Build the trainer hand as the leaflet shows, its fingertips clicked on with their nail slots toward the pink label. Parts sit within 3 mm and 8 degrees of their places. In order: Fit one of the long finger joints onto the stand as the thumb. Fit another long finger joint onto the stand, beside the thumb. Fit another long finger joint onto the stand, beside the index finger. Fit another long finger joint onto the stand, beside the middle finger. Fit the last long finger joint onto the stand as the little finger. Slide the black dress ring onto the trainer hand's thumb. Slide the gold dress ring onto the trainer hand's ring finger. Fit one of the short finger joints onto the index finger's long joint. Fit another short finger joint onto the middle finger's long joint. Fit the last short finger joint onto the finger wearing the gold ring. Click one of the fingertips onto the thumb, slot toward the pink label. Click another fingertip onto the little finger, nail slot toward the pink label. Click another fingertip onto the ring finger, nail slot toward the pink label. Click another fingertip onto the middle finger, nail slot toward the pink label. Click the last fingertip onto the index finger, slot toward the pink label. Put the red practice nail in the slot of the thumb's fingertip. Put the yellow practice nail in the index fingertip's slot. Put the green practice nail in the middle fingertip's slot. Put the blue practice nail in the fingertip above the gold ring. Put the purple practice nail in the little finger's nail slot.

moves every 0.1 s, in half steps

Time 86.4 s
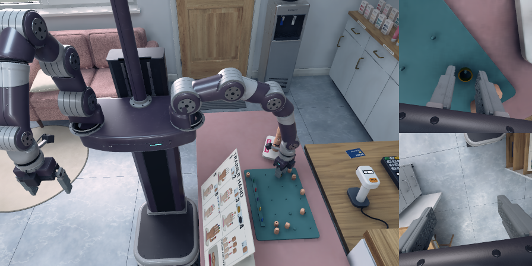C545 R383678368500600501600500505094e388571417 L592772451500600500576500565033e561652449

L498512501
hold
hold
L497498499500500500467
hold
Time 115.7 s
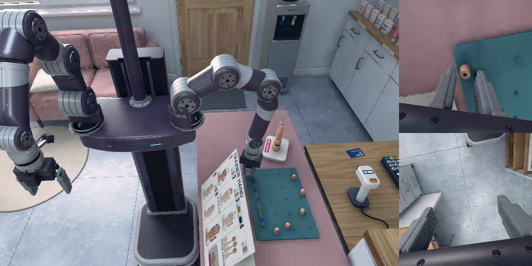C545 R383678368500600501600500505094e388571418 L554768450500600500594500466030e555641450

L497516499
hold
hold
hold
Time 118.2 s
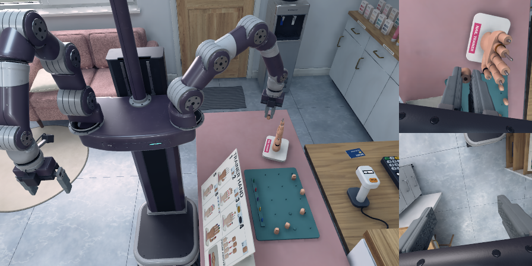C545 R383678368500600501600500505094e388572418 L581716496499600500594501466016e543604475

L588486506
L565494497
L543498497
L521498497
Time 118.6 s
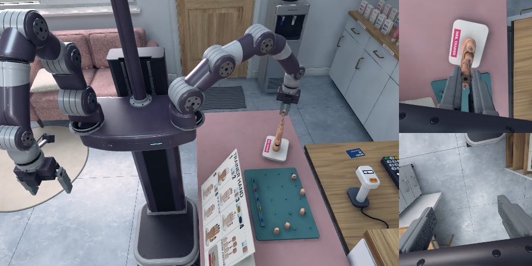C545 R383678368500600501600500505094e388572418 L596714497499600500594501466016e549611474

hold
hold
hold
L498508501
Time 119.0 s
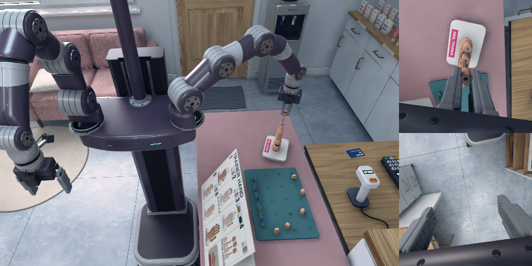C545 R383678368500600501600500505094e388572418 L597714497500600500594500466016e549612474

L496518502
L497516499
L498510496
L498508496
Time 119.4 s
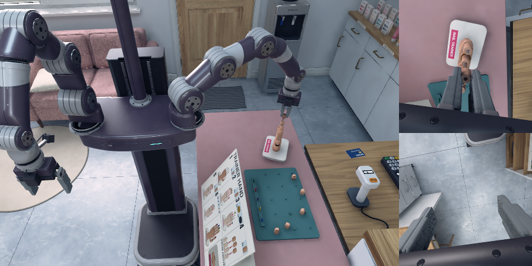C545 R383678368500600501600500505094e388572418 L597718497500600500594500466016e550614474

L497506499
L497504499
hold
hold
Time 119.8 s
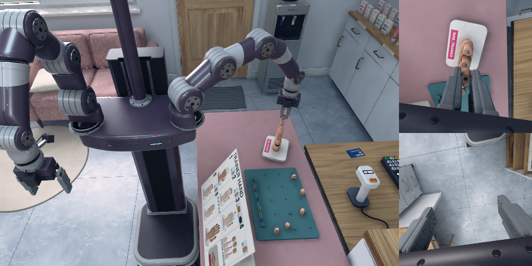C545 R383678368500600501600500505094e388572418 L597719497500600500594500466016e550615475

hold
L497512499
L498528501
L500530500
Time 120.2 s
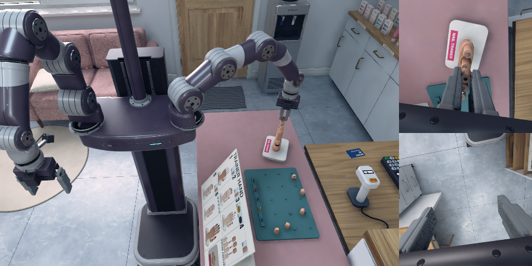C545 R383678368500600501600500505094e388572418 L597723497500600500594500466016e551617475

L499524498
L497512499
L497504499500500500514
L497500499500500500511
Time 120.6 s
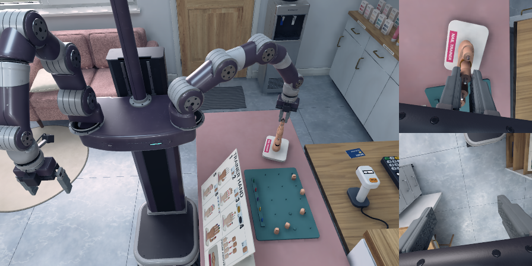C545 R383678368500600501600500505094e388572418 L597726497500600500594500466018e552620475

hold
hold
hold
hold
L497474499
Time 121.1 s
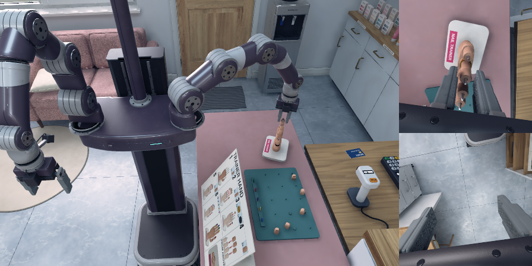C545 R383678368500600501600500505094e388572418 L597726497500600500594500466027e552620475

L498450496
L501442488
L504448476
L509468449
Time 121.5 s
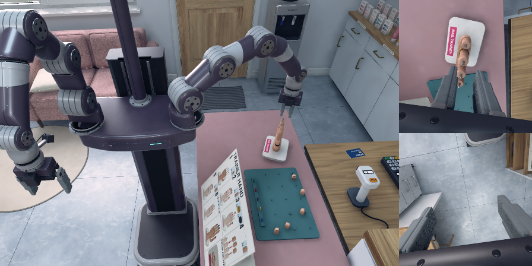C545 R383678368500600501600500505094e388572418 L598714493500600500594500466027e550612473

L515490421500498500500
L519510402500494500500
L521528392498492501503
L521544392498492501500
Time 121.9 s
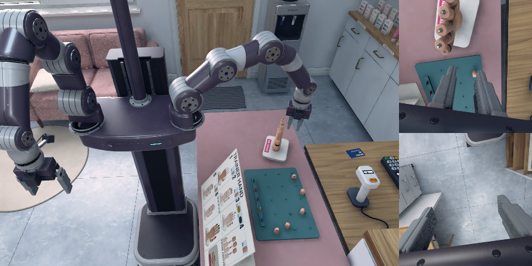C545 R383678368500600501600500505094e388572418 L603718471500600500596500471030e553611462

L520556395500490500500
L518568405499488498500
L516578410499490498500
L518582413499490498500
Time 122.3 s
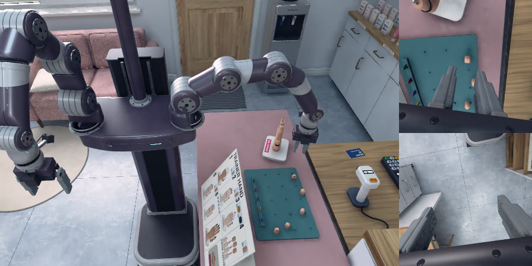C545 R383678368500600501600500505094e388572418 L607734450499600500598501478030e560623449

L518584413499490498500
L516582414499490498500
L515582417499492498500
L515574426499494498500
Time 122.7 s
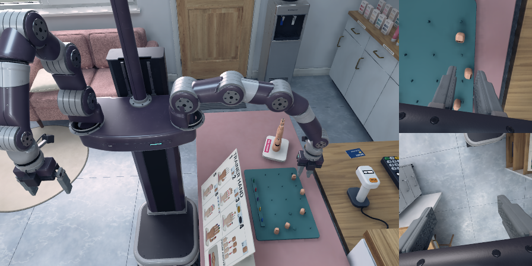C545 R383678368500600501600500505094e388572418 L611753432499600501599501485030e563643437

L511564441498496496500
L507552463498496496500
L503538483
L500518496
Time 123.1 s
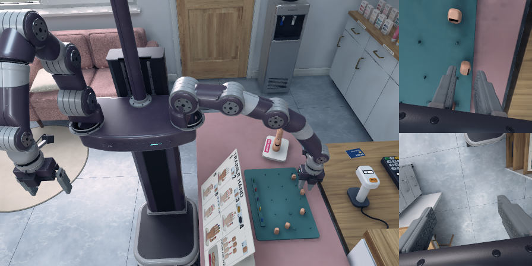C545 R383678368500600501600500505094e388572418 L612763424499600500599501487030e562658432

hold
L499498503
hold
L498502501
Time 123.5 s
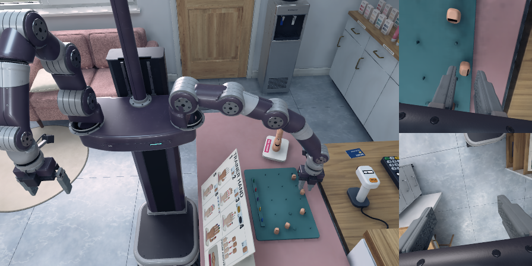C545 R383678368500600501600500505094e388572418 L612763425500600500599500487030e562658432

L497514499500502500500
L497528499500504500500
L498532501
L498528501e494536501
